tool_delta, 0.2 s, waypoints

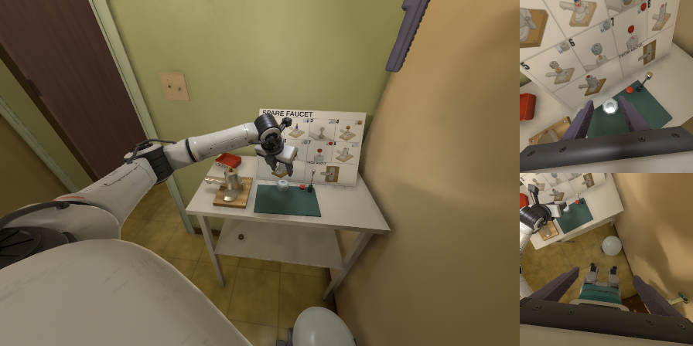R 185 10 152, 0 100 0, 79 0 -62, 128. L 89 404 559, 27 85 45, 85 0 -52, 60. Base. Head 38 37. Camera 515, 0 60 80, 100 0 0

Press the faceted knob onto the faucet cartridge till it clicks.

R500500499500500500500 L488507529500501500500 B500500500 E496496
